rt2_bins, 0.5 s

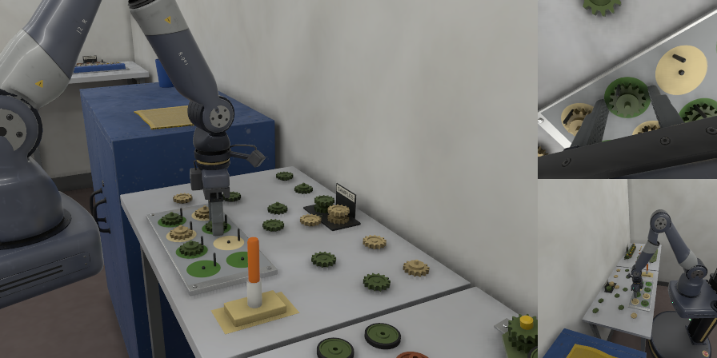R 407 -50 823, -1 0 -100, -47 -88 0, 54. Base. Camera -113 -849 1275, 59 72 -36, 77 -64 -1

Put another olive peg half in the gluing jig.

0 169 135 150 128 128 138 129 128 128 128
